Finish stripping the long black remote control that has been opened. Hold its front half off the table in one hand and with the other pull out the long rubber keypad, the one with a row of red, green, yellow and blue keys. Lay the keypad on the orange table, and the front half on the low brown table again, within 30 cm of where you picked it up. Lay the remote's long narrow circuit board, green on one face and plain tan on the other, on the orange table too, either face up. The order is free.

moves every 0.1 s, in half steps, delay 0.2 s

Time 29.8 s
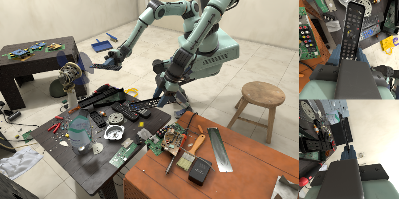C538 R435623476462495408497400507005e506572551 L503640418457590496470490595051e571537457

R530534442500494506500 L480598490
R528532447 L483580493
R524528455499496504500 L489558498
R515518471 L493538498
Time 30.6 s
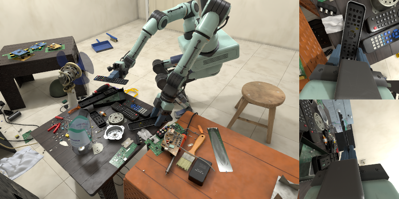C538 R442632460467493406502400506005e509586545 L499665415459590489468497595051e561552448

L500502500500500500510
L500502500500500500506
hold
hold
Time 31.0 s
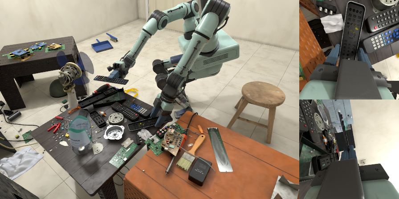C538 R442632460467493406502400506005e509586545 L499665415459591489468498595061e560552448

L500498500
L500478500
L500452500500500500513
L500418500
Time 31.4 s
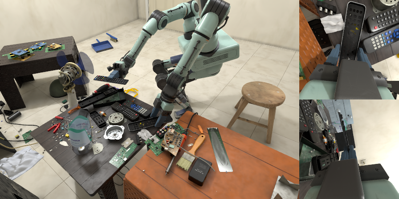C538 R442632460467493406502400506005e509586545 L499665415459591488468498595057e560552448

L495398504
L479384518501508502500
L459382538499516504500
L434392560500528506500
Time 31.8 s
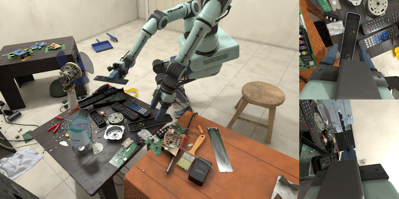C538 R442632460467493406502400506005e509586545 L498650415459590488468498595070e562544453

L419404576500534506500
L409414584500540506500
L407422589498540507500
L402436593499542509500
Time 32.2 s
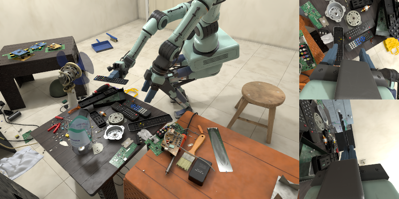C538 R442632460467493406502400506005e509586545 L487631426455589495485497599070e563533461

L397452599499544509500
L394470602499546509500
L397488599499544509500
L415510582498536507500
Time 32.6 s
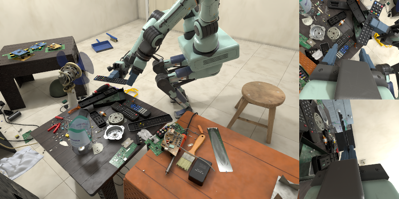C538 R442632460467493406502400506005e509586545 L469620443451587507511498599070e558531465

L436532559499524504500
L461548533499514503500
L476556515501506502487
L489552504
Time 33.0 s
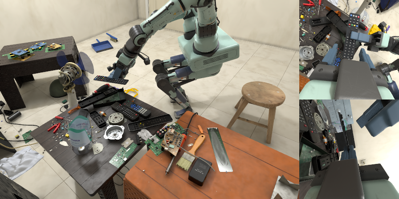C538 R442632460467494406502400506005e509586545 L455622457450585517532500595070e550537462

L496542501
L500526500
hold
hold
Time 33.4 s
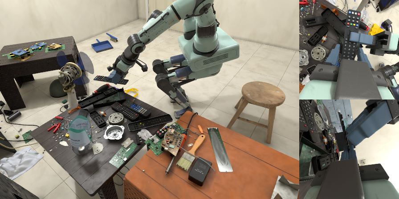C538 R442632460467493406502400506005e509586545 L453631458450585518533500594057e546543458

hold
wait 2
L500500500500500500497
hold
L500500500500500500497
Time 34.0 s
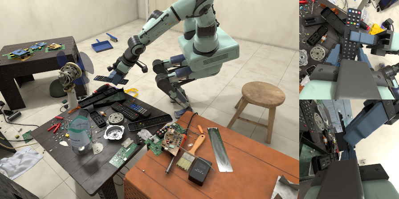C538 R442632460467493406502400506005e509586545 L453632458450585518533500594057e546543458

hold
L500500500500500500497
hold
L500500500500500500497
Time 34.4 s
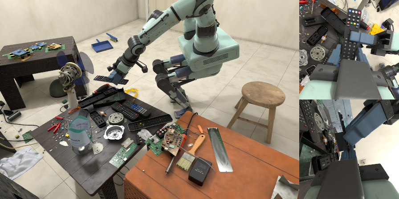C538 R442632460467493406502400506005e509586545 L453632458450585518533500594051e546543458

hold
R500500500500500500506 L499500498500498500497
hold
hold
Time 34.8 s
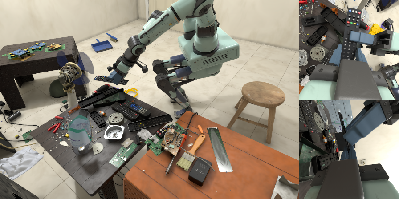C538 R442632460467493406502400506005e509586545 L453632458450585518533500594046e546543458

L500500500
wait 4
R500500500502500499521
hold
hold
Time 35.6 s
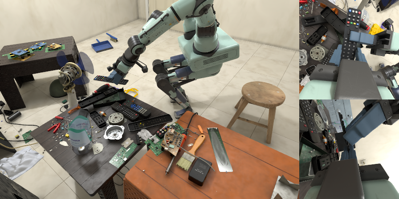C538 R442632460467493406502400506005e509586545 L453632458450585518533500594045e546543458

hold
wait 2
R505502513
R512502534e503480497
R519504559 L495498485e503512490
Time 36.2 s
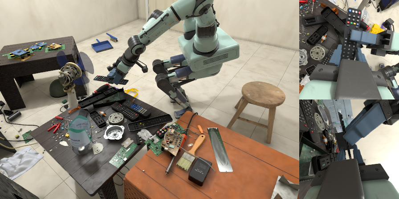C538 R442632460467494406502400505026e509585545 L453632458450585517532500595045e546543458

R525504574 L487496458
R526504578498500501540 L495494427500494500500
R525504570498500501540 L522490409500484500500
R519504553500500500540 L563488405500470500500
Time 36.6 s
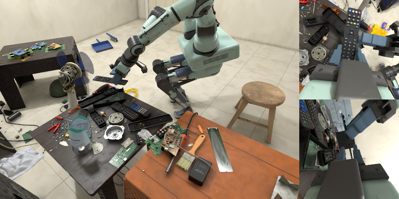C538 R445633469467494406502400505026e510580545 L452632456450585518532500595045e546545457

R510502528500500500528 L599484409498458501500
L623484415498450501500
L632484418500448500500
R500500500 L635486419500446500500
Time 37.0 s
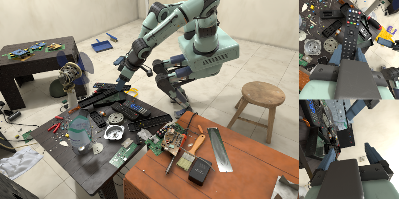C538 R449633479467494406502400506094e509575547 L460630439448585510518500598045e553543456

L637486419500446500500
L637486419500446500500
L638488418500448500500
L624492425502454499500e535474528
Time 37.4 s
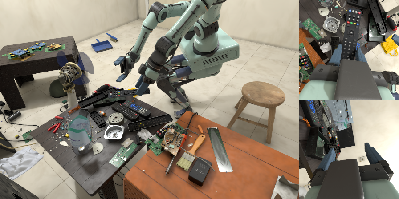C538 R449633479467494406502400506094e509575547 L484627425447585492485500599045e565532462

L600496441502462499500e500474530
L575498454500470500500e472476529
L563498458497474499500e466482525
L569498456497472499500e479488518
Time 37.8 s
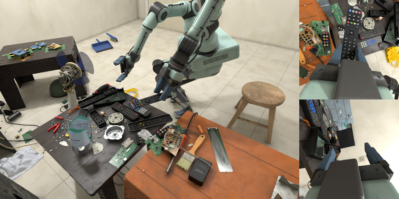C538 R449633479467494406502400506094e509575547 L506625411452585478457499590045e572527468

L590502442500464500500e490496508
L614508427500456500500e495502498
L629512415500450500500e497510486
L633516414500448500500e501516478
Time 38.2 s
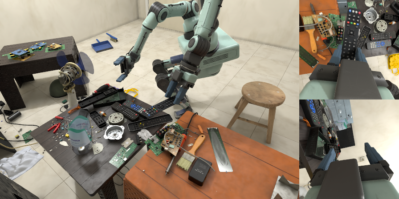C538 R449633479467494406502400506094e509575547 L519625403457585469441500581045e568524471

L633520414500446500500e506524468
L634524413500446500500e515532460
L634526413500448500500
L634528413500448500500
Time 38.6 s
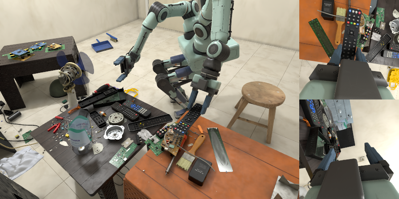C538 R449633479467494406502400506094e509575547 L542627388469585457419500559045e568527468

L631532414499450498500
L619538419499452498500
L586558431499466498500
L548572444500480500500
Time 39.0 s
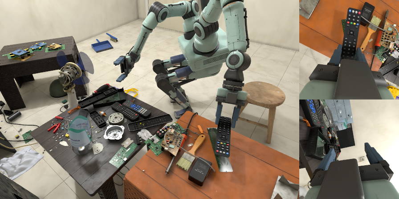C538 R449633479467494406502400506094e509575547 L566632372484585450405499530045e572535459

L517570464500492500500
L504556477
L500540489
L501530496
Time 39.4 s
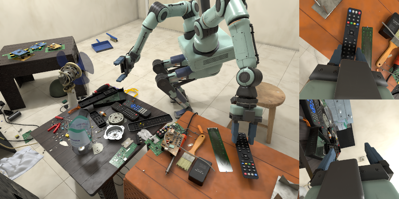C538 R449633479467494406502400506094e509575547 L577644361492585448401500514045e574547450

L499516498
hold
L498502501
hold
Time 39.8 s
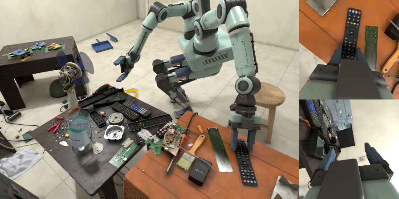C538 R449633479467494406502400506094e509575547 L577649360493585448401500514045e575551447

hold
L498502501500500500511
hold
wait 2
L498498501
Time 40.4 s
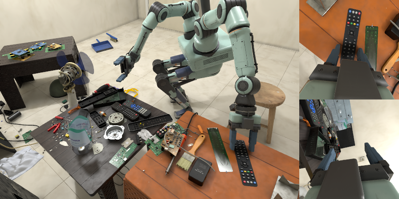C538 R449633479467494406502400506094e509575547 L577649360493585447401500514056e575551448

L500478500
L501454504500500500538
L504428516
L505414532
L507404549
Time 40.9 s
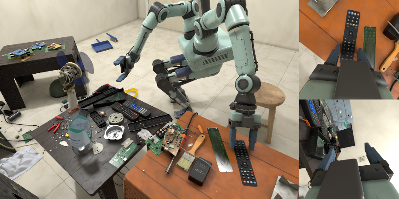C538 R449633479467494406502400506094e509575547 L577646360492585448401500514065e574549449

L507402555
L508418550
L505442538
L501470521
